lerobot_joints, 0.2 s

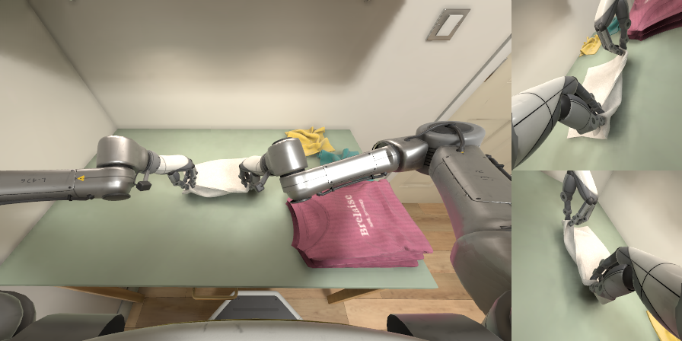R joints 70 45 -86 134 34 -67 71, 491 14 835, -1 0 -100, 73 68 -1, 0, tips 19 50 133, 26 67 135, 6 62 136, -11 59 132. L joints 53 83 -76 138 48 -39 37, 499 232 830, 0 0 -100, -69 73 -1, 0, tips 17 -43 134, 24 -59 136, 7 -58 137, -11 -51 131. Torso joints 632. Base. Head 0 49. Camera 133 1 1327, 66 0 -75, 0 -100 0
{"right_j1.pos": 70.0, "right_j2.pos": 44.7, "right_j3.pos": -85.9, "right_j4.pos": 133.9, "right_j5.pos": 34.3, "right_j6.pos": -66.6, "right_j7.pos": 71.4, "right_grip.pos": 0, "right_thumb_x.pos": 18.6, "right_thumb_y.pos": 50.4, "right_thumb_z.pos": 133.1, "right_index_x.pos": 25.8, "right_index_y.pos": 67.2, "right_index_z.pos": 134.9, "right_middle_x.pos": 6.5, "right_middle_y.pos": 61.6, "right_middle_z.pos": 135.5, "right_ring_x.pos": -11.3, "right_ring_y.pos": 59.4, "right_ring_z.pos": 131.5, "left_j1.pos": 53.0, "left_j2.pos": 83.1, "left_j3.pos": -76.0, "left_j4.pos": 138.3, "left_j5.pos": 48.2, "left_j6.pos": -38.5, "left_j7.pos": 37.0, "left_grip.pos": 0, "left_thumb_x.pos": 17.3, "left_thumb_y.pos": -42.9, "left_thumb_z.pos": 134.0, "left_index_x.pos": 24.0, "left_index_y.pos": -58.6, "left_index_z.pos": 136.3, "left_middle_x.pos": 6.7, "left_middle_y.pos": -57.7, "left_middle_z.pos": 136.5, "left_ring_x.pos": -11.1, "left_ring_y.pos": -51.2, "left_ring_z.pos": 131.4, "t1.pos": 631.6, "forward.pos": 0.0, "left.pos": 0.0, "turn_left.pos": 0.0, "pan.pos": 0.0, "tilt.pos": 48.8}

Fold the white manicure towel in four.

{"right_j1.pos": 69.0, "right_j2.pos": 43.4, "right_j3.pos": -86.1, "right_j4.pos": 136.0, "right_j5.pos": 32.7, "right_j6.pos": -71.1, "right_j7.pos": 76.0, "right_grip.pos": 0, "right_thumb_x.pos": 22.4, "right_thumb_y.pos": 80.5, "right_thumb_z.pos": 116.4, "right_index_x.pos": 22.8, "right_index_y.pos": 49.8, "right_index_z.pos": 128.6, "right_middle_x.pos": 5.8, "right_middle_y.pos": 51.2, "right_middle_z.pos": 130.7, "right_ring_x.pos": -11.2, "right_ring_y.pos": 59.8, "right_ring_z.pos": 131.7, "left_j1.pos": 55.3, "left_j2.pos": 82.8, "left_j3.pos": -77.8, "left_j4.pos": 137.3, "left_j5.pos": 52.1, "left_j6.pos": -37.1, "left_j7.pos": 31.5, "left_grip.pos": 0, "left_thumb_x.pos": 21.4, "left_thumb_y.pos": -77.3, "left_thumb_z.pos": 116.9, "left_index_x.pos": 20.6, "left_index_y.pos": -36.0, "left_index_z.pos": 125.8, "left_middle_x.pos": 5.5, "left_middle_y.pos": -43.6, "left_middle_z.pos": 129.1, "left_ring_x.pos": -11.1, "left_ring_y.pos": -51.6, "left_ring_z.pos": 131.4, "t1.pos": 633.3, "forward.pos": 0.1, "left.pos": 0.1, "turn_left.pos": 0.0, "pan.pos": -0.2, "tilt.pos": 48.8}
